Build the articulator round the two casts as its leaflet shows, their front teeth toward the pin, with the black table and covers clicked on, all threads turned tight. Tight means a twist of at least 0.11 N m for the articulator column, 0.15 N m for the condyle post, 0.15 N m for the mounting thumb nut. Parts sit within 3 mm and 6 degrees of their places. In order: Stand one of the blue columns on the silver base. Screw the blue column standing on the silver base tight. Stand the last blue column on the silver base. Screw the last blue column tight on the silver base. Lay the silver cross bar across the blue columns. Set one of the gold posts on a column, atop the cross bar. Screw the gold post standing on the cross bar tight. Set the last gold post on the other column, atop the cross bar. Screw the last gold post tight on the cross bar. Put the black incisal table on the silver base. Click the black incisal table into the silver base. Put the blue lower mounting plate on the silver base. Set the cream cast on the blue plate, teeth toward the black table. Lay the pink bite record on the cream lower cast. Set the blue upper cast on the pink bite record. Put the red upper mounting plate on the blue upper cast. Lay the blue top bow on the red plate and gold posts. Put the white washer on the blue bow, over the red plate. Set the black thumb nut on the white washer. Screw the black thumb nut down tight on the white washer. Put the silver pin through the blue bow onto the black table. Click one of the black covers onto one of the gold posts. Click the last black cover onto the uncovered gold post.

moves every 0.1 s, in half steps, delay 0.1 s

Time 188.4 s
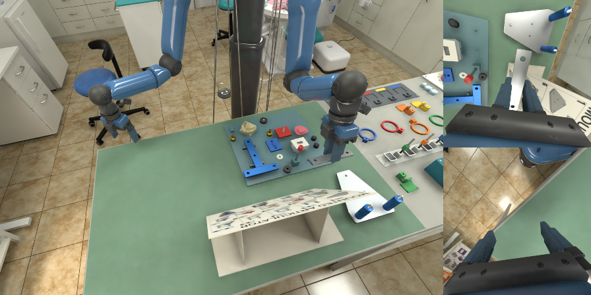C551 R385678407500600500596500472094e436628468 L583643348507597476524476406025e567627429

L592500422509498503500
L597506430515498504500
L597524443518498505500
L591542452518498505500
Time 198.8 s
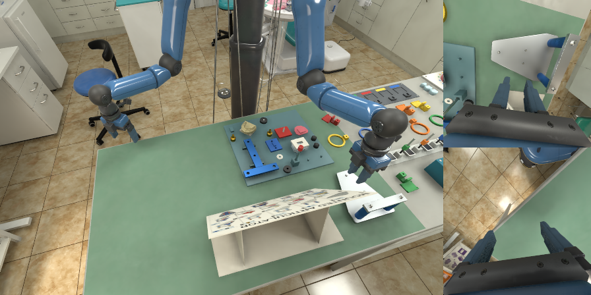C551 R385678407500600500596500472094e436628468 L599663351505599489527488404031e572627430

L422502595496500501500
L422502595
L421502596
L421502596
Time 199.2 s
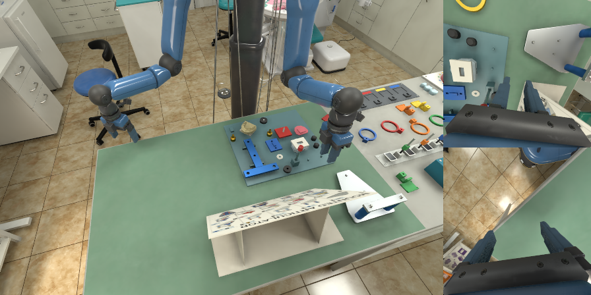C551 R385678407500600500596500472094e436628468 L581663372505599487527486405031e563633453

L421502596504500502500
L422500598505500504500
L422502598508502504500
L422502598509500503500
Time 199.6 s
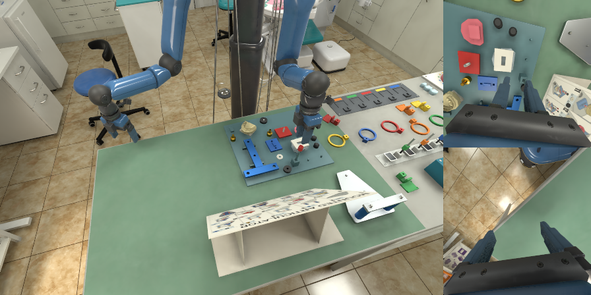C551 R385678407500600500596500472094e436628468 L564663393504599490527489404031e561633474

L421508596511500505500
L422518595512500506500
L438536579511500505500
L455554558509500503500
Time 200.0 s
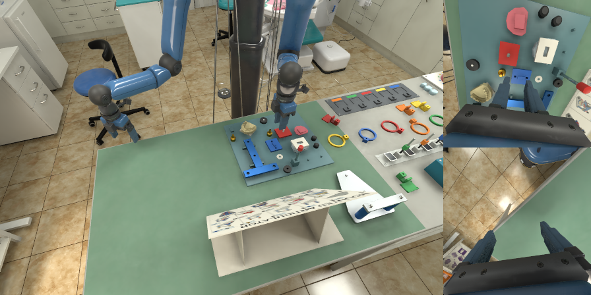C551 R385678407500600500596500472094e436628468 L548667413502600497527497404031e568630488

L472552534507500503500
L489538512
L498520504
L498506501501500502500
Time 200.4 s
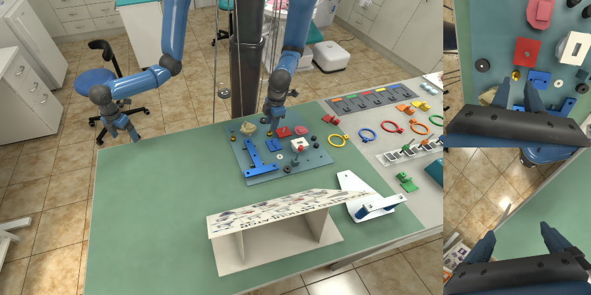C551 R385678407500600500596500472094e436628468 L544675417501600500528500404031e572629491

hold
hold
L502524503
L502546503
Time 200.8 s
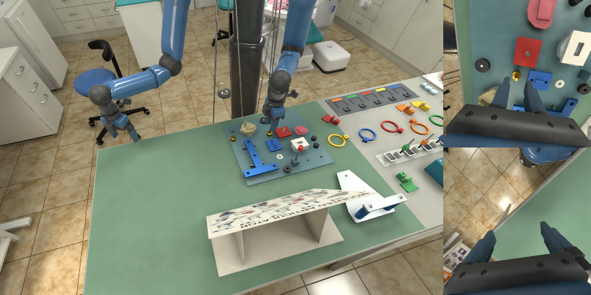C551 R385678407500600500596500472094e436628468 L544678418500600500528500404031e572629492

L501552502
L501550502
L499534503
L498514501
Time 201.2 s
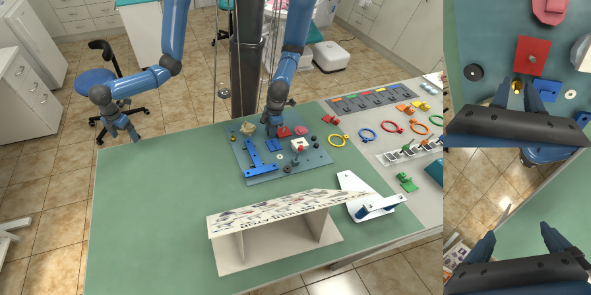C551 R385678407500600500596500472094e436628468 L544688418500600500528500404031e572628493

L500504500
hold
hold
L500500500500502500488
hold
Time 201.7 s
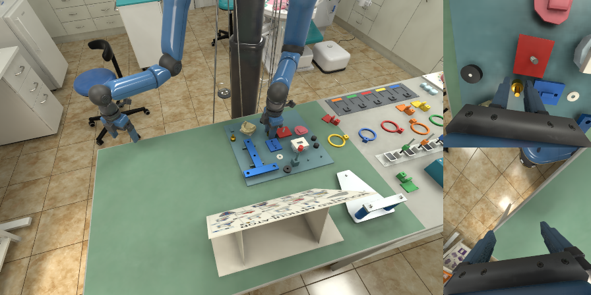C551 R385678407500600500596500472094e436628468 L544688418500600500527500404031e572628493

hold
hold
hold
hold
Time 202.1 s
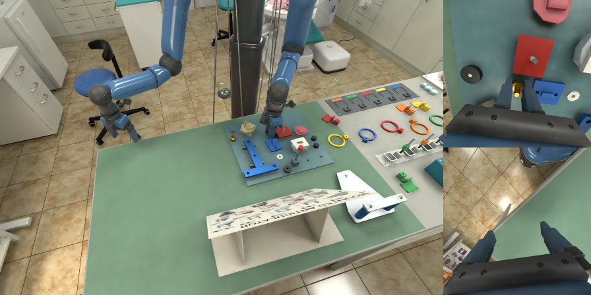C551 R385678407500600500596500472094e436628468 L544688418500600500527500404023e572628493

L500498500
L500494500500500500496
L500488500
L500474500
L500464500
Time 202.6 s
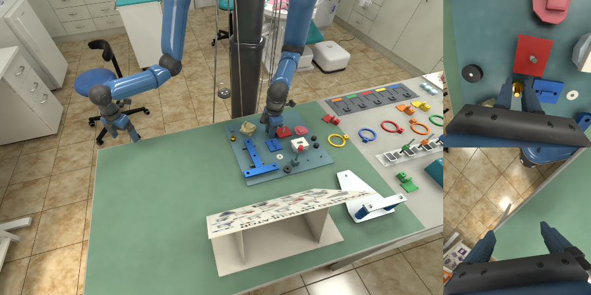C551 R385678407500600500596500472094e436628468 L544687418500600500527500404023e572628493

L500474500
hold
hold
hold
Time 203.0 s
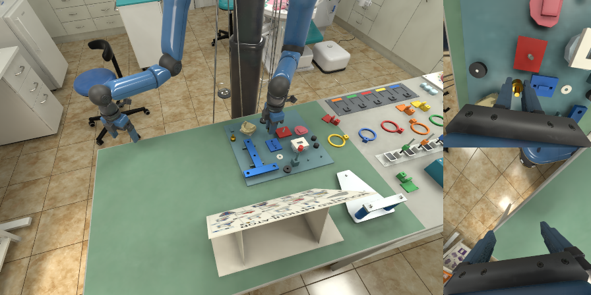C551 R385678407500600500596500472094e436628468 L544682418500600500527500404023e572628492

L508494494500494500500
L519490485500486500500
L540484463500470500500
L564476441500452500500
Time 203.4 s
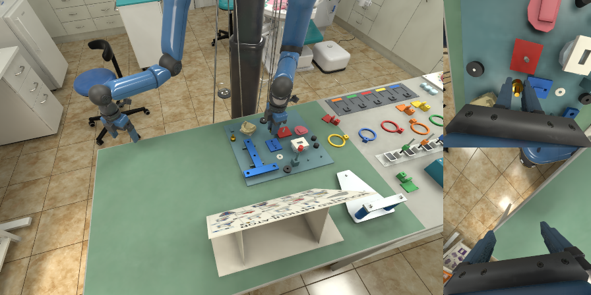C551 R385678407500600500596500472094e436628468 L549680414500600500539500408023e568629491

L578474424500440500500
L585474412499434498500
L584474407501432497500
L583474406501430497500
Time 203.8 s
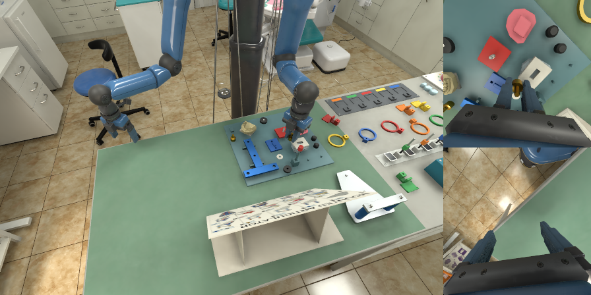C551 R385678407500600500596500472094e436628468 L567674395499600500577501437023e560633473

L579474404501430497500
L572472401500432500500
L567472397499430498500
L566472396499430498500
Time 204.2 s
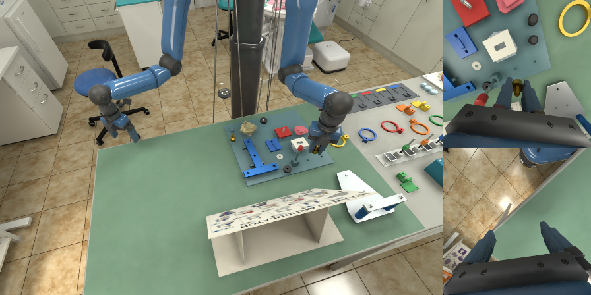C551 R385678407500600500596500472094e436628468 L584669374500600500599500486023e565633448

L562472393499432498500
L558472391500432500500
L552472389500430500500
L549474388499432498500
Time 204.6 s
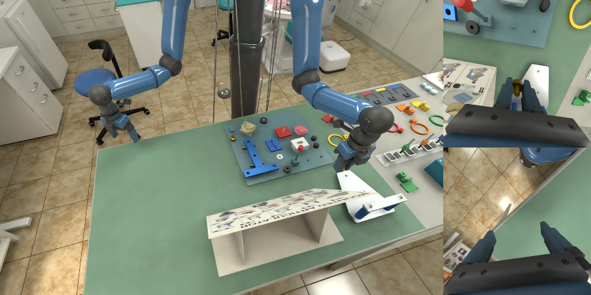C551 R385678407500600500596500472094e436628468 L597663350499600501592500538023e574624423

L545482386499434498500
L540488389497436499500
L528492410497448499500
L517498437497464499500
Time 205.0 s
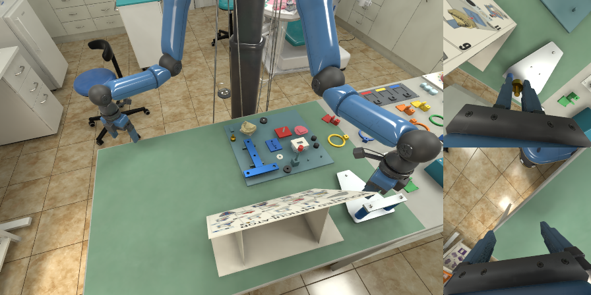C551 R385678407500600500596500472094e436628468 L607660327499600501565500576023e581607402

L507504468497482499500
L500508490499494498500
L499508498
hold
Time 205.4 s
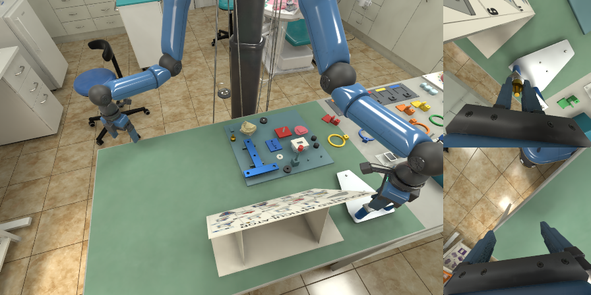C551 R385678407500600500596500472094e436628468 L608661322500600500558500581023e583603398

hold
hold
hold
L497504502
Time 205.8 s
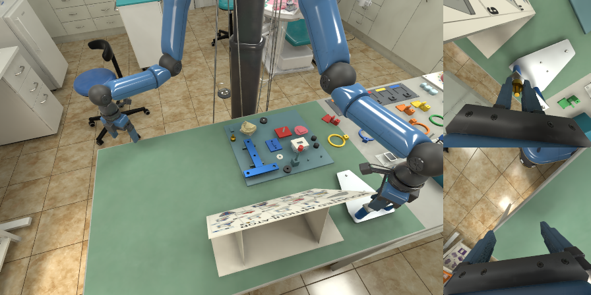C551 R385678407500600500596500472094e436628468 L608662322500600500558500581023e582603398

L495508503
L497508502
L500504500
L500504500
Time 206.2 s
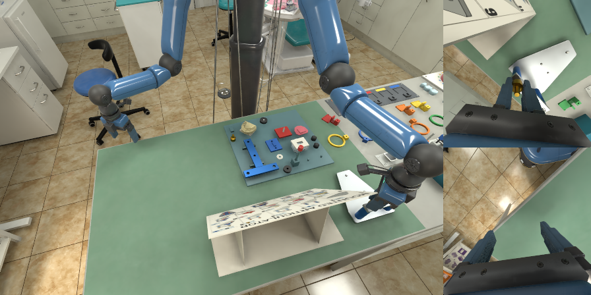C551 R385678407500600500596500472094e436628468 L607663322500600500558500581023e582603398

L500506500
L500508500
L500508500
hold
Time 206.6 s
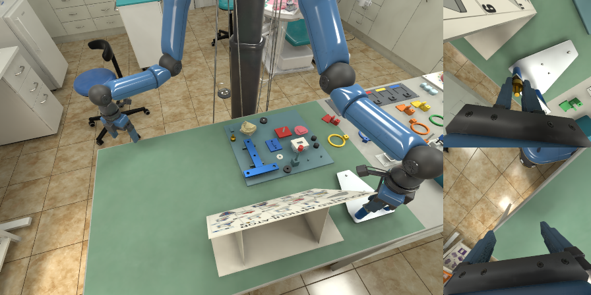C551 R385678407500600500596500472094e436628468 L607665322500600500558500581023e582603398

hold
L500502500500548500500
L500502500500598500500
L500502500500614500500
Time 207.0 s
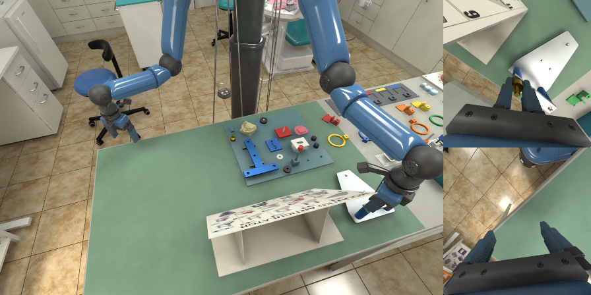C551 R385678407500600500596500472094e436628468 L607665322500600500584500555023e582603398

L500502500500614500500
L500502500500614500500
L500502500500614500500
L500502500500614500500
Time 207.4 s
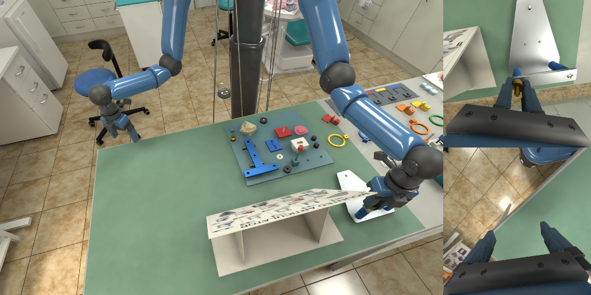C551 R385678407500600500596500472094e436628468 L607665322500600500596500471023e582603398

L499502498500614500500
L499502498500614500500
L497502499500614500500
L497502499500612500500
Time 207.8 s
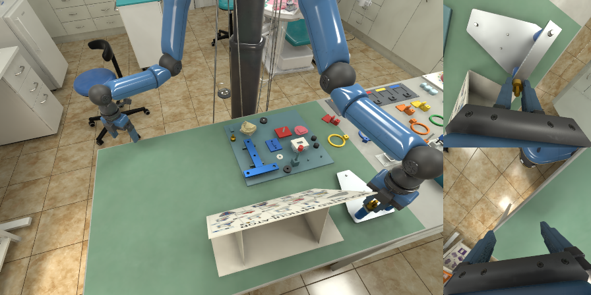C551 R385678407500600500596500472094e436628468 L608665322501600500539500408023e582603398

L497502499500614500500
L497502499500614500500
L497502499500614500500
L497502499500614500500
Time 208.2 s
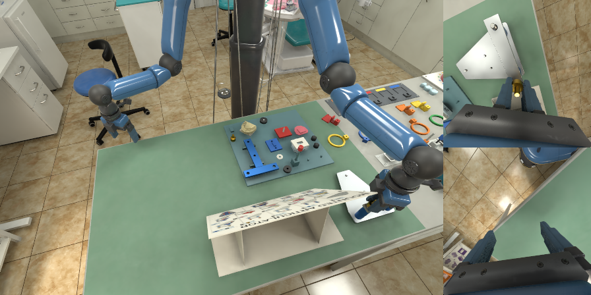C551 R385678407500600500596500472094e436628468 L608665322500600500454500411023e582603398

L498502501501606502510
L498502501501566502507
L498502501500522500500
hold
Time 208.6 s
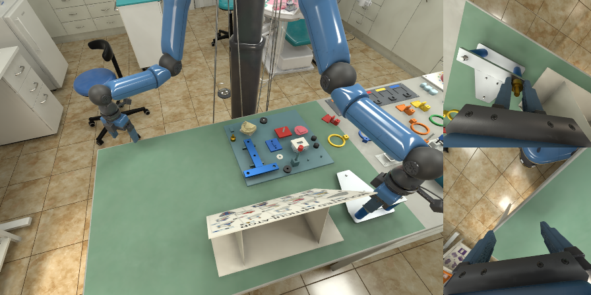C551 R385678407500600500596500472094e436628468 L607666322500600500416500445033e582603398

L500498500500492500500
L500498500500456500500
L500498500500416500500
L500498500500400500500
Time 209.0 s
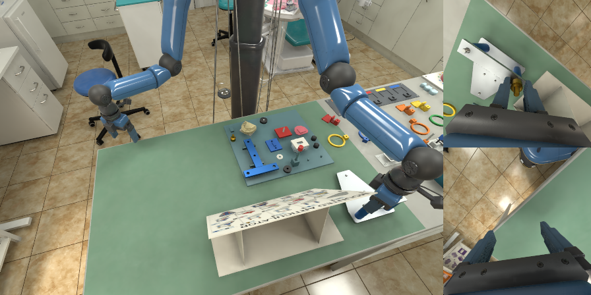C551 R385678407500600500596500472094e436628468 L607666322500600500439500421030e582603398

L500498500500398500500
L501498502500398500500
L501500502500398500500
L500500500500398500500
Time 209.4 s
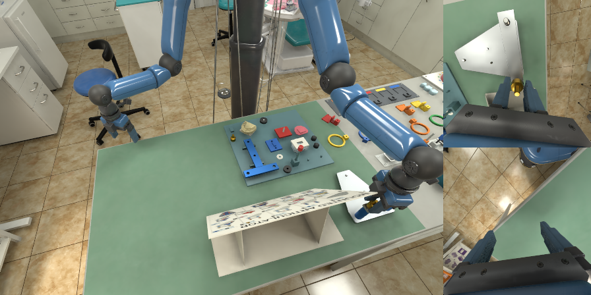C551 R385678407500600500596500472094e436628468 L607665322500600500513500401030e582603398

L500498500500398500500
L500498500500398500500
L499500503500398500500
L499500503500398500500
